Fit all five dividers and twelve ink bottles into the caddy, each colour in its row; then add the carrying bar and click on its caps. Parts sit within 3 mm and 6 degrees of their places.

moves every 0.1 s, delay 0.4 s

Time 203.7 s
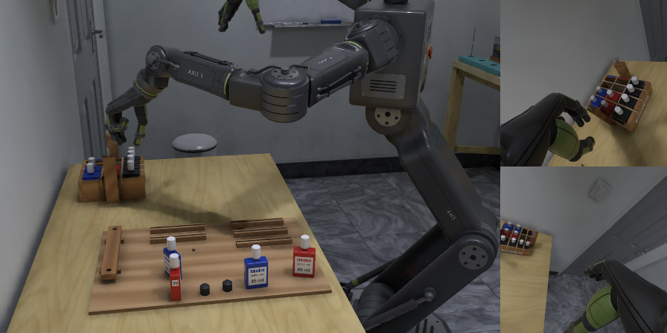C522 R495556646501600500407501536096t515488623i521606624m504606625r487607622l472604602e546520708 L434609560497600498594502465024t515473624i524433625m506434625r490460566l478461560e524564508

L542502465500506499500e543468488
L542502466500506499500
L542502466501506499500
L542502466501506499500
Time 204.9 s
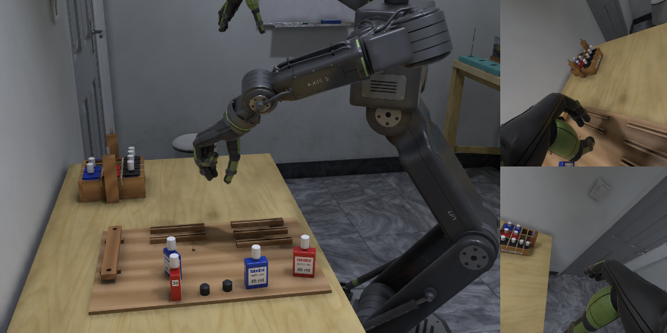C522 R495556646501600500407501536096t515488623i521606624m504606625r487607622l472604602e546521708 L487612517500600500582500442024t515473624i524433625m506434625r490460566l478461560e576538495

L542502467500507499500
L540504468500506499500
L536511470499506499500
L528518477500506499500
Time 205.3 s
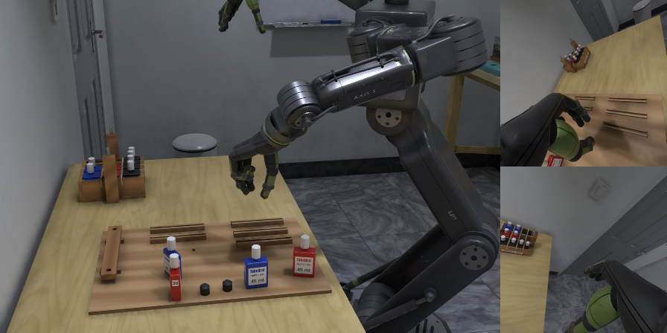C522 R495556646501600500407501536096t515488623i521606624m504606625r487607622l472604602e546521708 L505614502500600500576500435024t515473624i524433625m506434625r490460566l478461560e591542498

L514524489500504499500
L503521498499502499500
L500510501
L500502501
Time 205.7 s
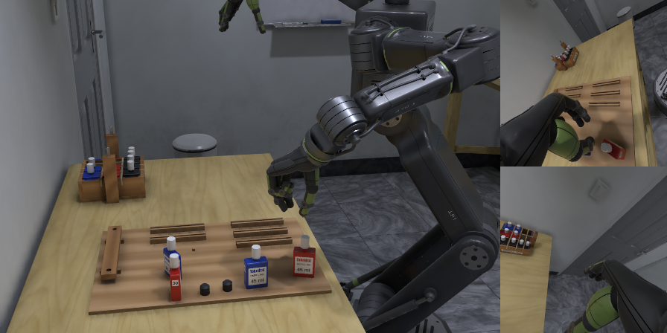C522 R496556646501600500407501536096t515488623i521606624m504606625r487607622l472604602e546520708 L523617488501600500569500427024t515473624i524433625m506434625r490460566l478461560e600547500

hold
hold
hold
hold
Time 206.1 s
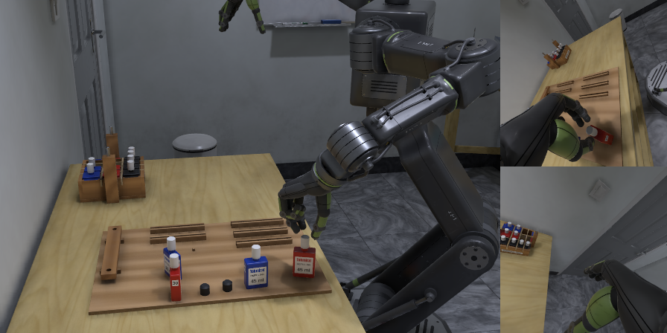C522 R495556646501600500407501536096t515488623i521606624m504606625r487607622l472604602e546520708 L527625485502600500566499425024t515473624i524433625m506434625r490460566l478461560e600551499

L499499501
hold
hold
hold
L499506502501500500500
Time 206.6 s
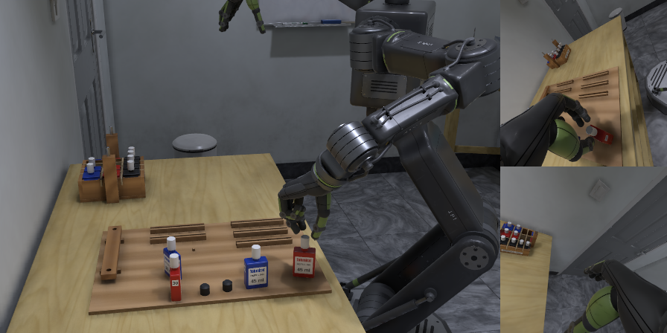C522 R495556646501600500407501536096t515488623i521606624m504606625r487607622l472604602e546520708 L527625485502600500566499425024t515473624i524433625m506434625r490460566l478461560e599551499

L499513502501501500500
L499515501e493506497
L500513501e495503498
hold
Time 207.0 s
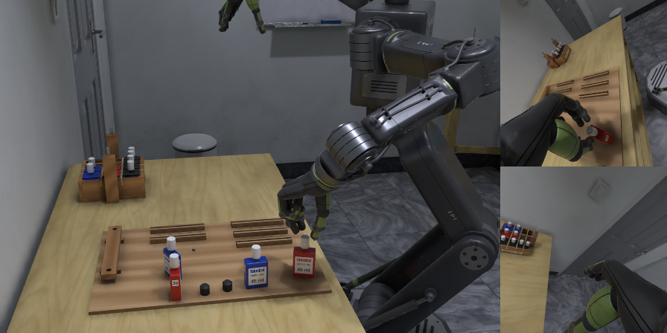C522 R495556646501600500407501536096t515488623i521606624m504606625r487607622l472604602e546520708 L526626485502600501566499425024t515473624i524433625m506434625r490460566l478461560e599552499

L500501501
hold
hold
L501499501
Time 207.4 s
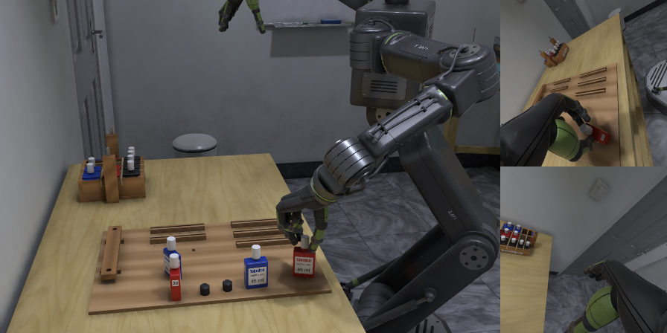C522 R495556646501600500407501536096t515488623i521606624m504606625r487607622l472604602e546520708 L526632485502600501565500424024t515473624i524433625m506434625r490460566l478461560e597554498

L502499501t501496499i499502499m500502499l500499499
Lt500496500i500505500m500505500l501500500
hold
Lt500498501m500504501
Lt500498501i500505500m500505500
Lt500497500i500505500m500505500
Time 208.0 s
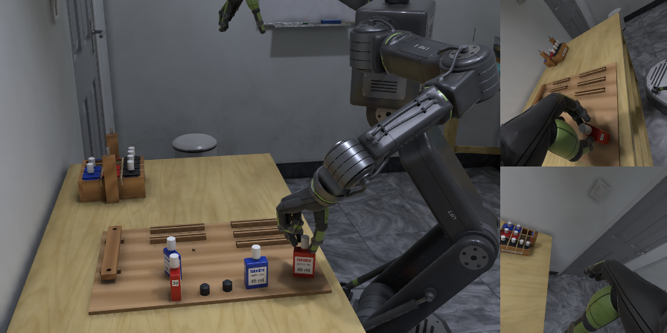C522 R495556646501600500407501536096t515488623i521606624m504606625r487607622l472604602e546520708 L526632485502600501565499424023t515472624i524434625m506434625r490460566l478461559e597554498

Lt500495500i500505500m500506500
Lt500497500i500505500m500501500
Lt500499500i500505500
Lt500496499i499501500m500503499
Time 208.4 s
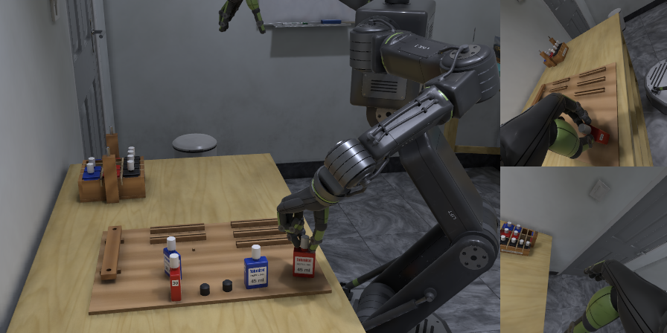C522 R495556646501600500407501536096t515488623i521606624m504606625r487607622l472604602e546520708 L526632485502600501565499424014t515469624i524439625m506440626r490460566l479461560e597554498

Lt500492498i499502499m500506498r500499499l500499499
Lt501489497i498503498m499507497r500500497l500500497
L499497501
L494488506500499500500r500500497l501500497
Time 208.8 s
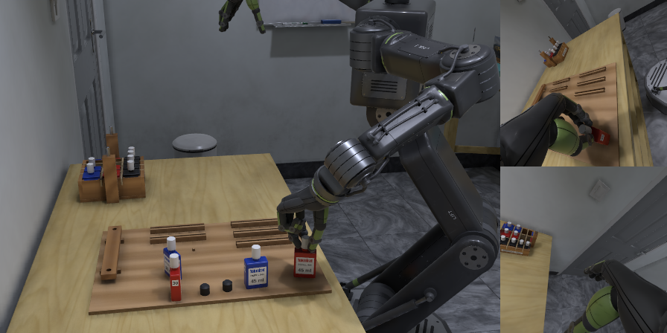C522 R495556646501600500407501536096t515488623i521606624m504606625r487607622l472604602e546520708 L526632485502600501565499424010t515468625i525444626m507442626r490460566l479461560e597554498

L487479514t500491497m500505498r500500497l501499497
L477480525500498500500
L467486534500498500500r500500497l500500498
L462490538500498500500r500499497l500500498
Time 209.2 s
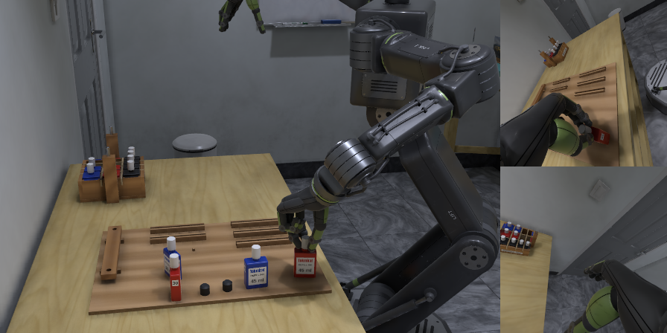C522 R495556646501600500407501536096t515488623i521606624m504606625r487607622l472604602e546520708 L526631485502600501565499424008t515467625i523444625m506443626r490460563l479461557e597553498

L461490539501497501500
L463490539501497501500
L463490539500497501500r500499498l500499499
L463490538500498501500
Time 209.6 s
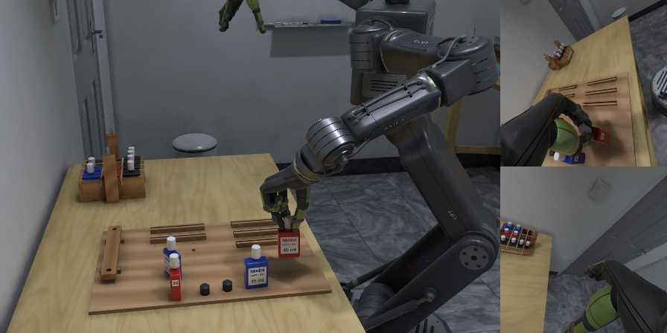C522 R496556646501600500407501536096t515488623i521606624m504606625r487607622l472604602e546520709 L514624497502600501567499426008t516466624i523443625m506443626r490460560l479460554e592549497

L463490538500498501500t499490497i500505498l500499499
L463490539500497501500t499491498i500504499r499499499l500499499
L464490538500497501500
L464490538500498501500r500499499
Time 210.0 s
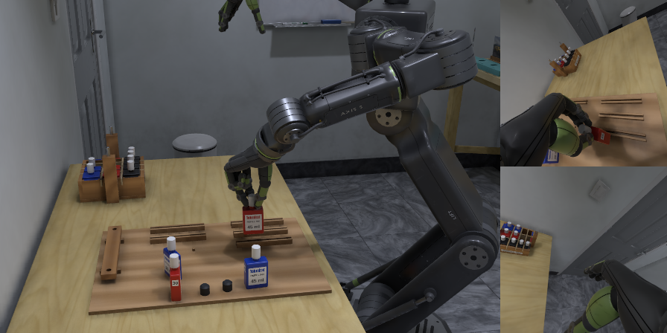C522 R495556646501600500407501536096t515488623i521606624m504606625r487607622l472604602e546520708 L499621511502600501570500429008t516466624i523443625m506443626r490459558l479460553e583547495

L463489539500498501500
L463489538501497501500r500499500
L464490538501497501500t499491497
L464490538500497501500t499490496i499504498m500507497
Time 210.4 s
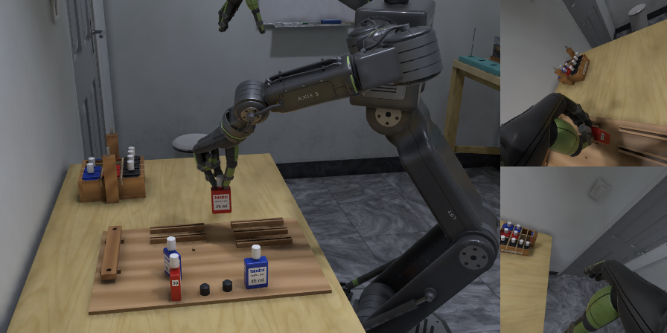C522 R495556646501600500407501536096t515488623i521606624m504606625r487607622l472604602e546520708 L483618527501600501573500431008t515466625i524444625m506443626r490458557l478459551e568545494

L464490538500497501500t500488496i499505498
L464490538500497501500r500500499
L464489538500498501500t500489497i499504499
L464489538500498501500t500488497
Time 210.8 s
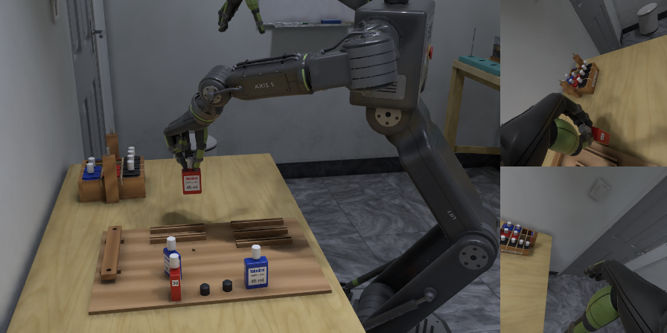C522 R495556646501600500407501536096t515488623i521606624m504606625r487607622l472604602e546520708 L466614544500600502575501434008t515466625i524444626m506443626r490457556l478458551e549550496

L465490538500497501500
L465490538500497501500i498505498
L464489538500497501500e461508536
L464489538e463503539
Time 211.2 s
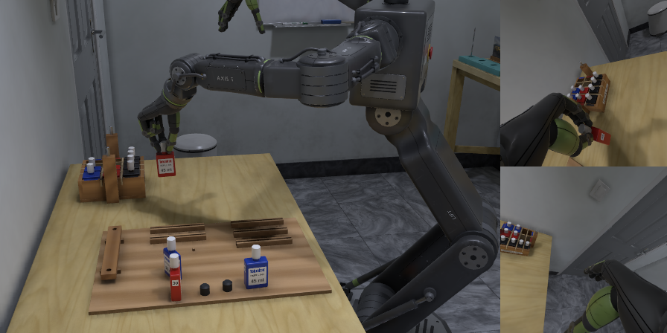C522 R495556646501600500407501536096t515488623i521606624m504606625r487607622l472604602e546520708 L447610563500600502578501437007t515466624i524444625m507443626r490457556l478458551e526560506

L464490538500498502500e465501542
L464492537499497502500
L466495536500496501500
L472510530500497501500
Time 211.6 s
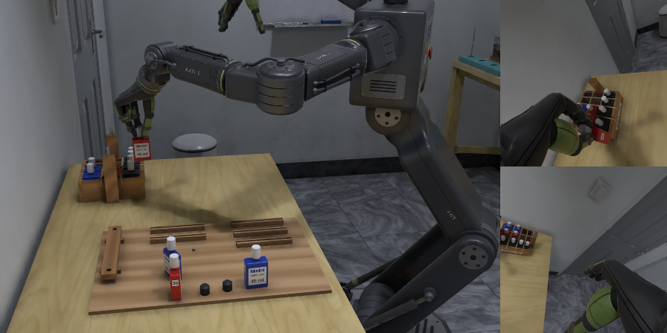C522 R495556646501600500407501536096t515488623i521606624m504606625r487607622l472604602e546520708 L432607577500600502580502440007t515466625i524444625m507443626r490457556l478458551e513564517

L481526520500498502500
L491530509
L498525501
L501514499t500490497i499504499
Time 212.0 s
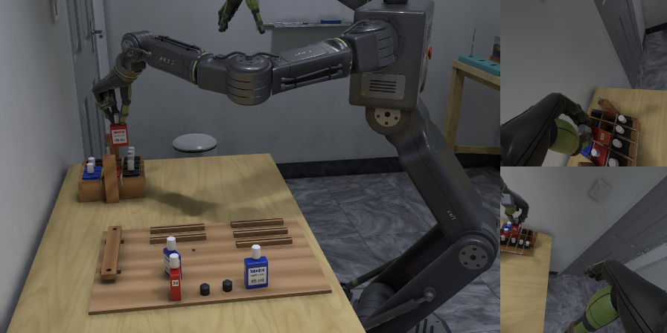C522 R495556646501600500407501536096t515488623i521606624m504606625r487607622l472604602e546520708 L416604594499600502583502444007t515466625i524444625m507443626r490457556l478458551e499564537

L502504500t499492498i500503499m499506498
Lt499492497m499506497
hold
hold
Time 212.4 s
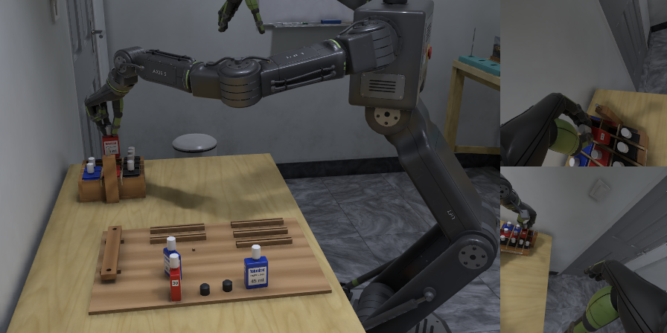C522 R495556646501600500407501536096t515488623i521606624m504606625r487607622l472604602e546520708 L410615599498600502584503445007t515466625i524444625m507443626r490457556l478458551e496569545

hold
L503498499
hold
hold
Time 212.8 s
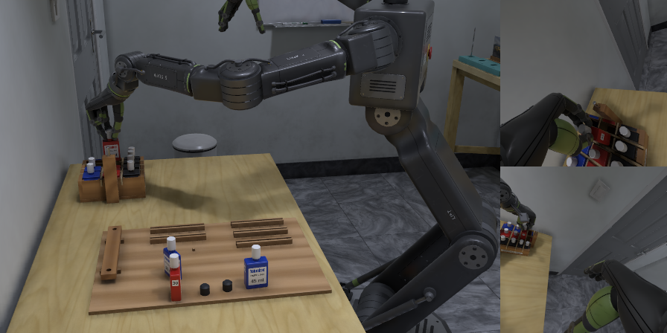C522 R495556646501600500407501536096t515488623i521606624m504606625r487607622l472604602e546520708 L410617599497600502584503445007t515466624i524444625m506443626r490457556l478458551e496570545

hold
L502500501499502500500
L502502501499506500500
L501504501500507500500
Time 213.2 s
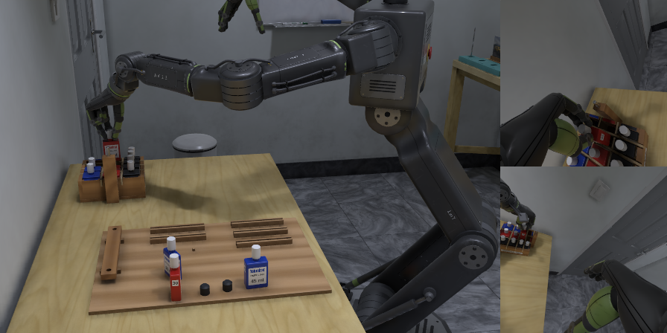C522 R495556646501600500407501536096t515488623i521606624m504606625r487607622l472604602e546520708 L410617599497600502584503445007t515466624i524445625m506443626r490457556l478458551e496570544

L501504501500504500500
L501503501
L502503501
L502504500
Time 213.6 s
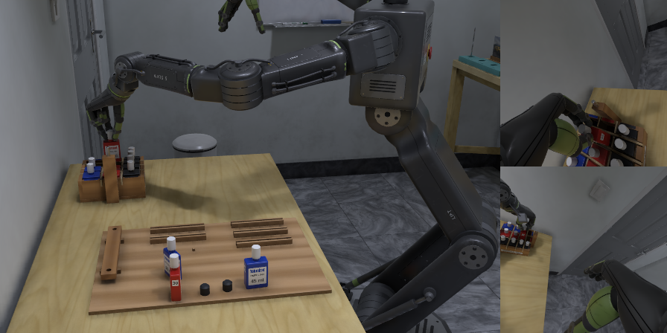C522 R495556646501600500407501536096t515488623i521606624m504606625r487607622l472604602e546520708 L411617599498600501581503442007t515466624i524445625m506443626r490457556l478458551e496570545

L502504500
L502504500
L501504501
L501504501
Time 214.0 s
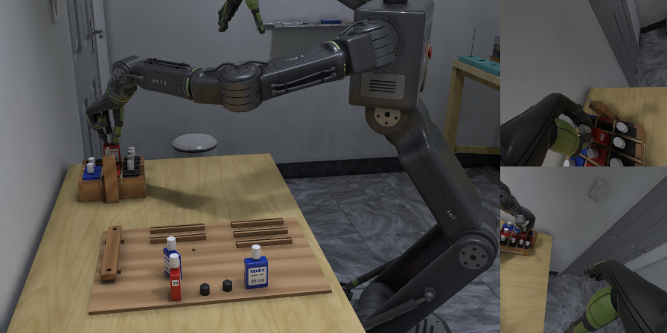C522 R495556646501600500407501536096t515488623i521606624m504606625r487607622l472604602e546520708 L411620599498600502579503439007t515466624i524445625m506443626r490457556l478458551e496572546

L502504501
L502503500
L502503500
L501504501
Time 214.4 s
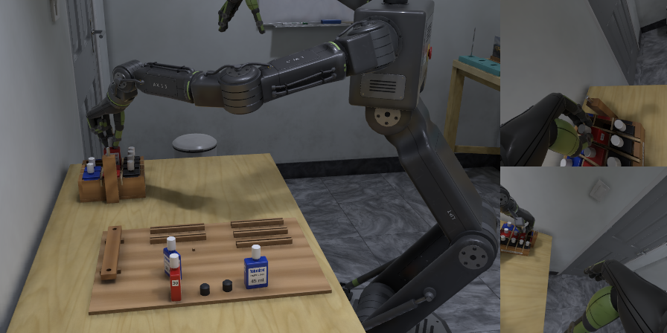C522 R495556646501600500407501536096t515488623i521606624m504606625r487607622l472604602e546520708 L410623599498600502579503439007t515466624i524445625m506443626r490457556l478458551e496573546

L501504501
L502504501
L502504500
L502504500
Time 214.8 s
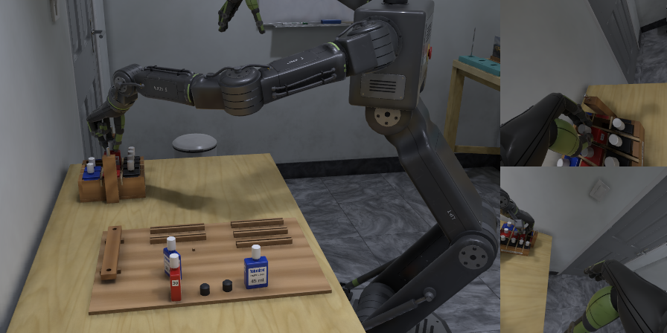C522 R495556646501600500407501536096t515488623i521606624m504606625r487607622l472604602e546520708 L411625599498600502579503439007t515466624i524445625m506443626r490457556l478458551e496574546

L502504501
L501504501
L501503500e499499503
L502503500
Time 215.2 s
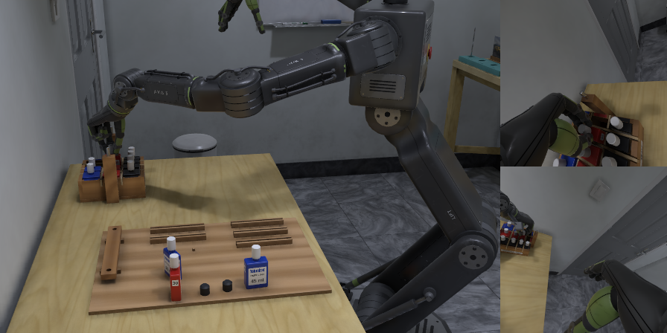C522 R495556646501600500407501536096t515488623i521606624m504606625r487607622l472604602e546520708 L411628599498600502579503439007t515466624i524445625m506443626r490457556l478458551e496575547

L501503500
L502505500
L502504501
L502502501
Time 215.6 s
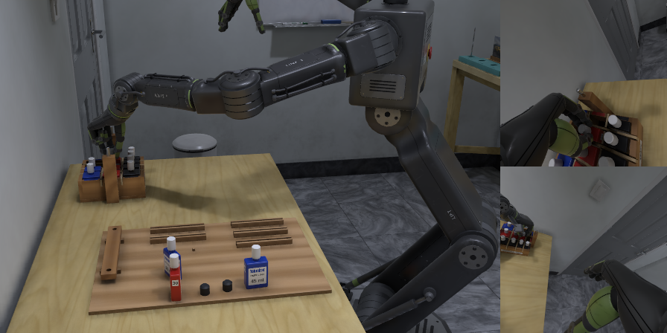C522 R495556646501600500407501536096t515488623i521606624m504606625r487607622l472604602e546520708 L410630599498600502579503439007t515466624i524445625m506443626r490457556l478458551e496575547

hold
Lt500491498i499503499m500505498
hold
Lt500492498
